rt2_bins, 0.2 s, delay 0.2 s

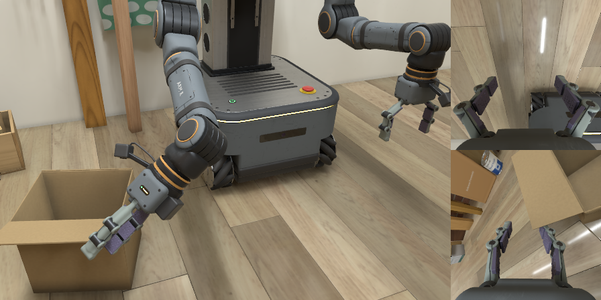R 543 -490 216, 7 -75 -66, -64 48 -61, 56. L 422 217 226, 0 0 -100, 0 -100 0, 106. Camera 1046 -475 669, -81 31 -51, 35 94 1

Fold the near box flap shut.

0 111 129 142 129 147 126 121 128 128 128 128 128 128 0
